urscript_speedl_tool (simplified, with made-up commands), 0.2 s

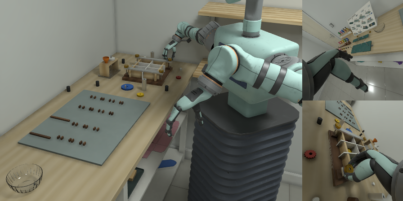R 129 739 1920, 1 100 -2, -91 0 -41, 24, tips 13 20 104, 20 57 105, 5 56 105. L 98 466 716, 0 100 0, 91 0 43, 81, tips 13 10 103, 18 -89 104, 3 -90 105. Base. Camera 828, 1 48 88, 100 -2 0

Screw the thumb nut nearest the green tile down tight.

right: speedl(in_tool([-0.002, 0.000, 0.005, 0.03, -0.01, 1.36]), a=5)
right: rq_move(222)
right: set_thumb([0.004, 0.065, -0.019])
right: set_index([-0.005, -0.023, -0.010])
right: set_middle([0.000, -0.018, -0.010])
left: speedl(in_tool([0.000, 0.002, -0.001, 0.00, 0.00, 0.00]), a=5)
left: rq_move(0)
left: set_thumb([0.000, 0.000, 0.000])
left: set_index([0.000, 0.000, 0.000])
left: set_middle([0.000, 0.000, 0.000])
set_base([0.000, 0.000, 0.00])
